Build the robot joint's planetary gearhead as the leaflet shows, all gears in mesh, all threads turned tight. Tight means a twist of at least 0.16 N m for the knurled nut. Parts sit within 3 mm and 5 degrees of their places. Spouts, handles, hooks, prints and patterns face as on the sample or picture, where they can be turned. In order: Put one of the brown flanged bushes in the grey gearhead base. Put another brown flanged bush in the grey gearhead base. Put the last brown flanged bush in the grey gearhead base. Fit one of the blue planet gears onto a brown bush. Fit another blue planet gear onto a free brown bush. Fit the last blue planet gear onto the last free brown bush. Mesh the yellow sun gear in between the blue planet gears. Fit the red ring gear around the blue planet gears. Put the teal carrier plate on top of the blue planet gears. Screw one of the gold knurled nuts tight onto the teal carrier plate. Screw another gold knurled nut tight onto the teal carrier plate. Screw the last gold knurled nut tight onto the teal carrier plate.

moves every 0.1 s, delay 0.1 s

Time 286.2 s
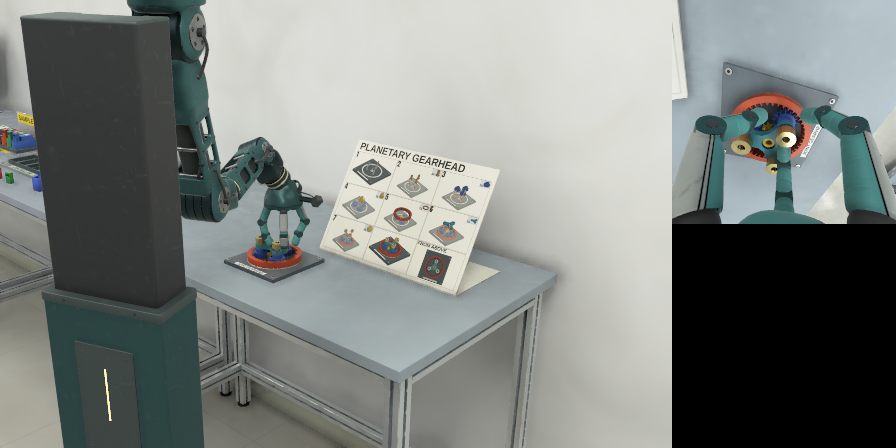C520 R475672685500600500417500445049t500469652i527516652m468518654e440620612

R518500502
R514500496m507496497
R509500492m507496498
R503500490m505497499
R498501488
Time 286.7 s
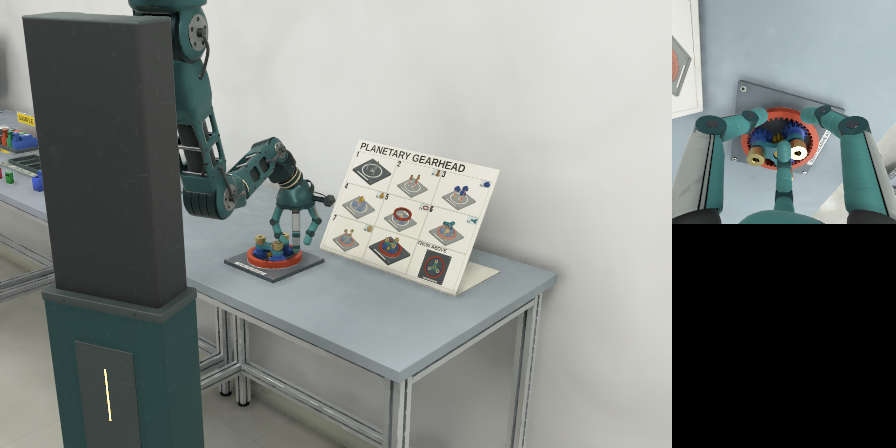C520 R482671685500600500416500445045t500469652i527516652m473515652e442619614

R492501486
R487502486m498501501
R483503489m494503502
R481503493m490506504
R481503498m486508505
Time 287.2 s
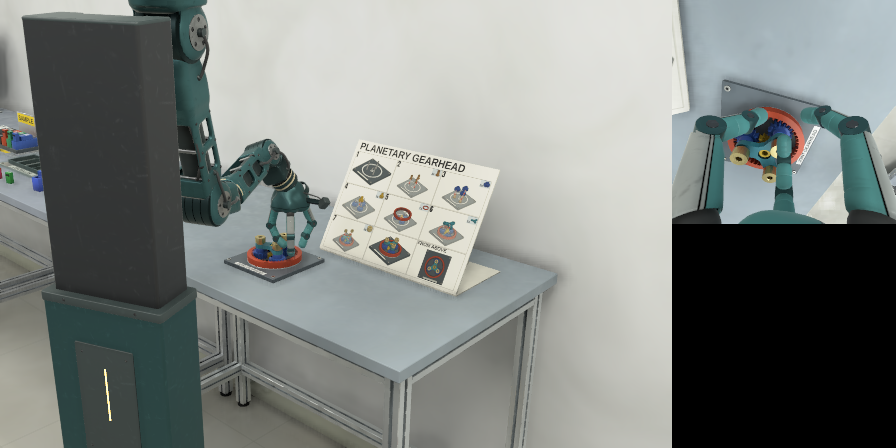C520 R478671679500600500416500445037t500469652i527516652m484509648e440621609

R483503503m484509506
R489503508m482510506
R495502511m486508504
R499500507m499501500
Rm505497498
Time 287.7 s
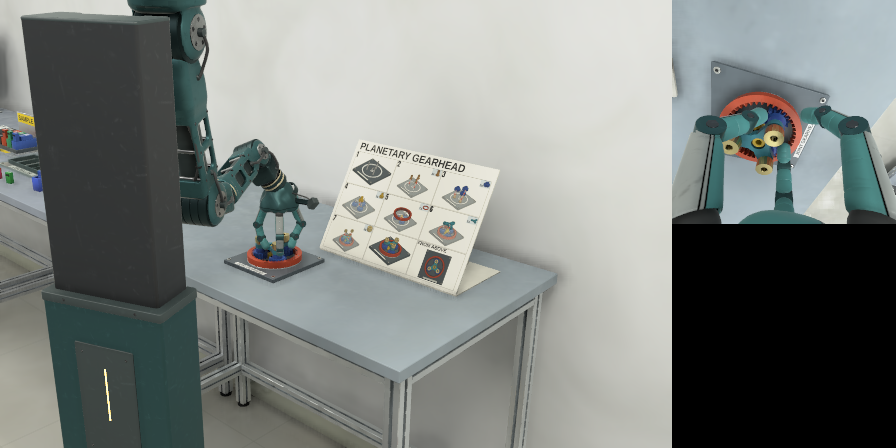C520 R472672682500600500417500445051t500469652i527516652m466520654e438621608

hold
hold
Rm502499500
hold
R499501503500496500500t500504500i496498500m504498500
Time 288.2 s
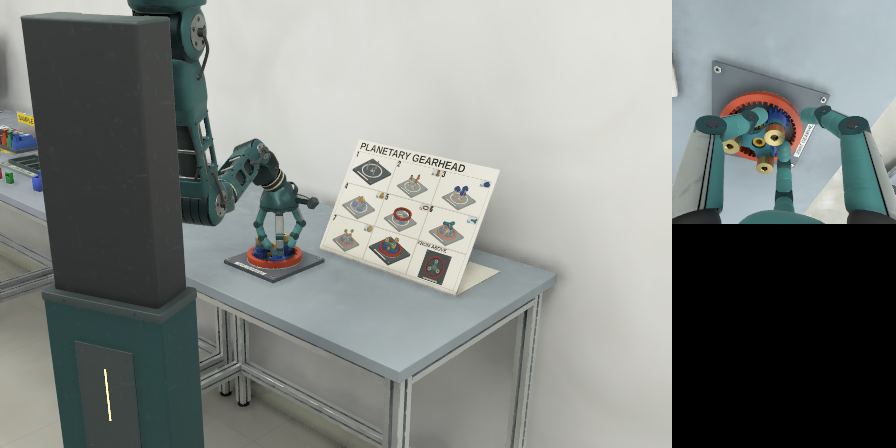C520 R472672681500600500417500445046t500469652i527516652m472516652e438621609

R496501507500488500500t500510500i491495500m509495500
R495501510500482500500t500511500i490494500m511494500
R495502510500480500500t500510500i491495500m510494500
R496502508500479500500t500505498i492495496m508495496
R498501504500477500500t500512494i484491491m516491490
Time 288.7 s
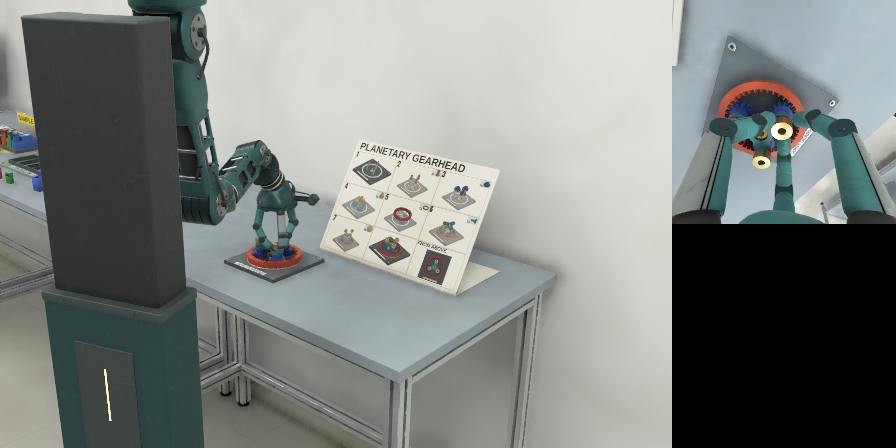C520 R470672685500600500433500426024t500480653i517510652m482510653e439620610

R499500501501481500500t500515491i481489487m519489487
R500499501t500517490i478487485m520488487
R500499501501500500500t500514493i481489488m517490490
R500499501500507500500t500515492i480488487m518490489
R499499501500519500500t500517491i477486485m521488486
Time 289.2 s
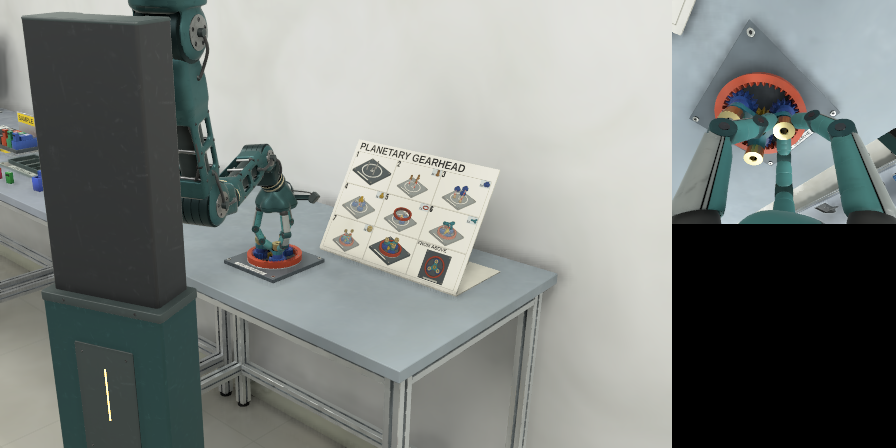C520 R470673686501600500448500414019t500482651i516509651m485509651e439621608

R499499501500535500500t500516491i479487486m520489487
R499499501500545500500t500517491i477486485m521488487
R500498501500549500500t500520489i475484482m523486484
R499498501501550500500t500521488i473484481m525486483
R499499501501550500500i474483481
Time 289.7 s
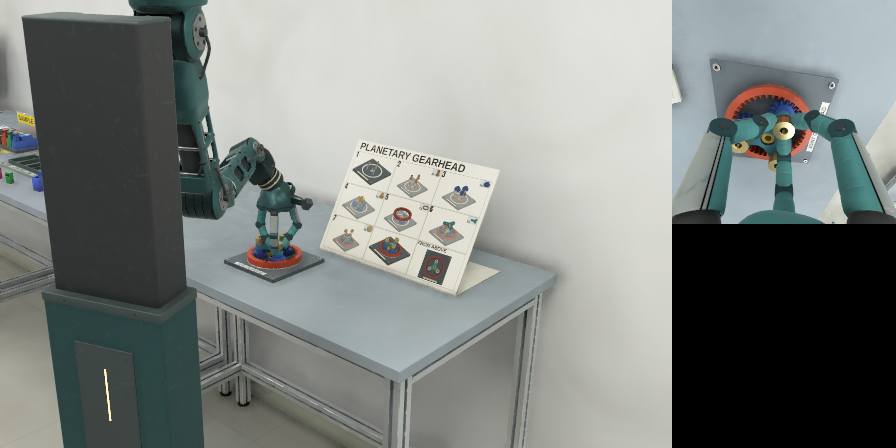C520 R470673686500600500407500464019t500482650i516509650m485509650e439619614

R499498501500550500500i474483481
R499498501499551500500i474483481
R499498501499551499500i474483481
R499498501500550499500i474483481
R499498501500540499500i474483481
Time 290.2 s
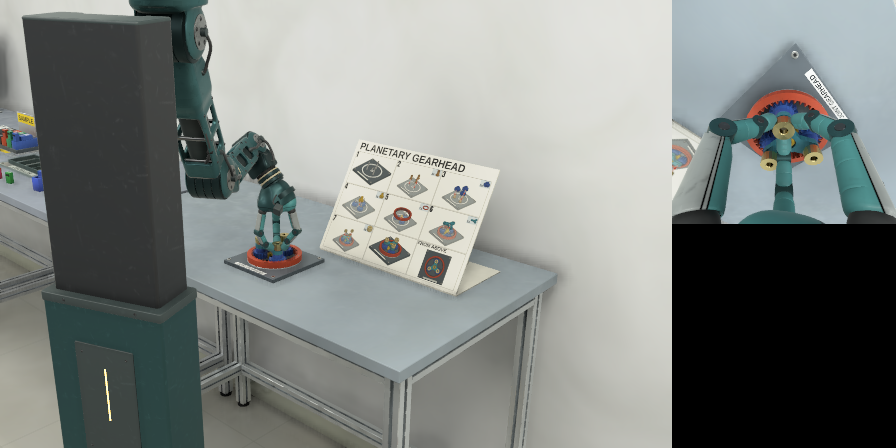C520 R470673686500600500412500548019t500482651i515509650m485509650e441613628

R500498500500522500500i474483481m524486483
Ri474483480
Ri474483480
Ri474482481
R499498500t500512494i486490492m513492493
Rt500499500i499500500m501500500
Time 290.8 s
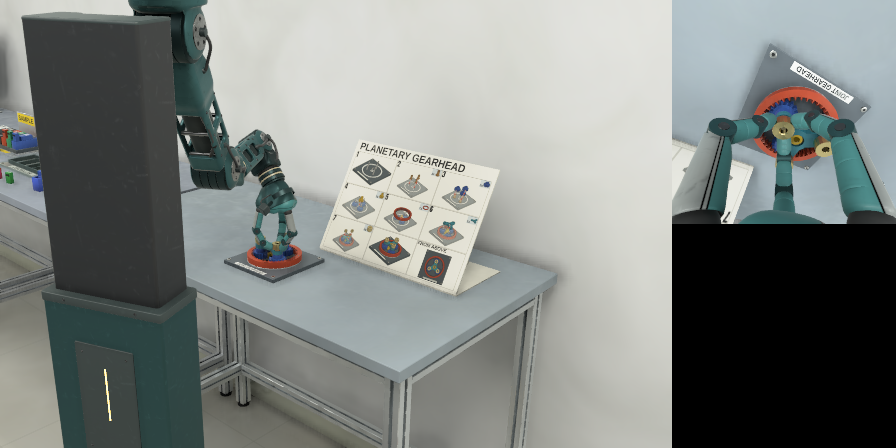C520 R470673686500600500428500569019t500481651i516509650m485509650e443610634

Ri501500500m499500500
Rt500499500i501501500m499501500
Rt500499499i501501499m498501499
R500499500t500499499i502501499m498501499
R500497500500496500500t500491500i508505500m491505500
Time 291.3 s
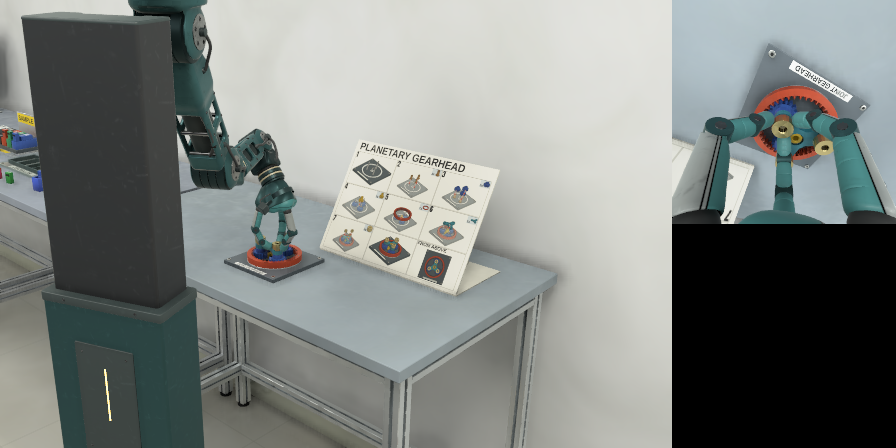C520 R470673686500600500429500570025t500477651i518510651m483510651e443610634

R500493500500488500500t500482501i514508502m486508502
R500489499500482500500t500480501i517510502m482510502
R500486499500480500500t500485501i516509501m484509501
R499485498500484500500
R498485496500489500500
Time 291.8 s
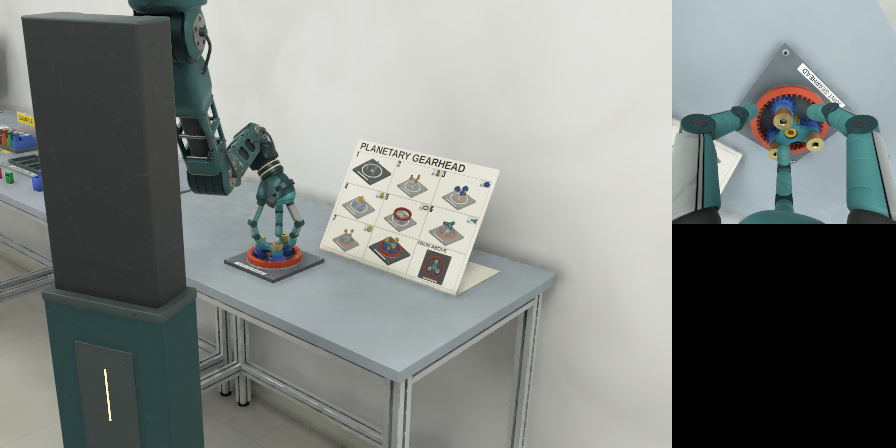C520 R470668686500600500414500551069t500456652i536521652m464521652e441612631

R497485490500491500500
R494483484500488500500t500499500
R492481479499485500500
R491480476499483500500
R492481476500483500500
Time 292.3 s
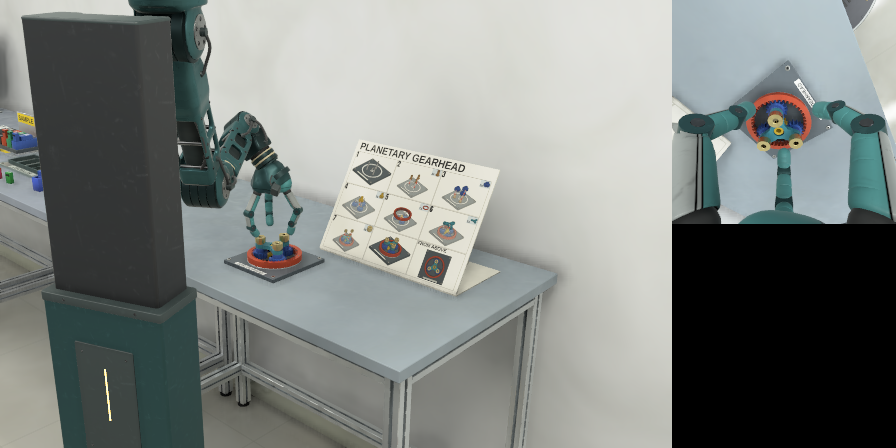C520 R467659679500600500405500530075t500454652i540523652m461523652e439616622

R492483478500485500500
R494486483500488500500
R496490488500491500500
R497495494499495500500
R499498498499498500500
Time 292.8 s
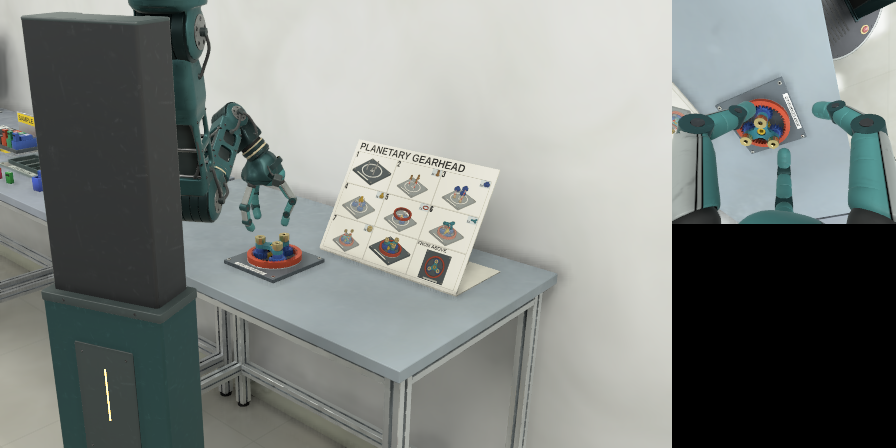C520 R464651670500600501400500508075t500454652i540523652m461523652e436620612

R500500500
hold
hold
hold
hold
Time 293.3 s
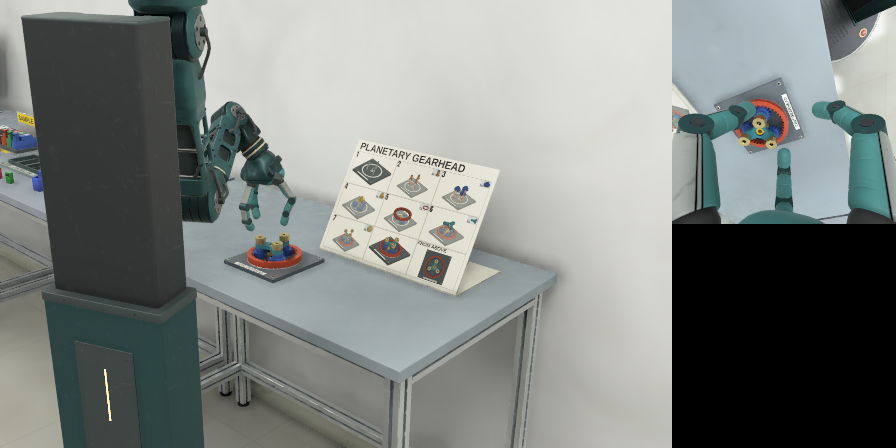C520 R464651669500600500400500508075t500454652i540523652m461523652e436620611

hold
hold
hold
hold
hold
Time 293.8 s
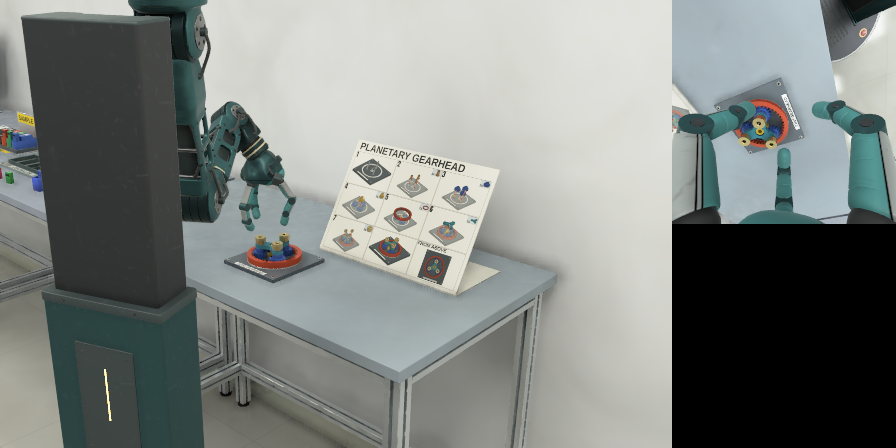C520 R464651669500600500400500508075t500454652i540523652m461523652e436620611

done
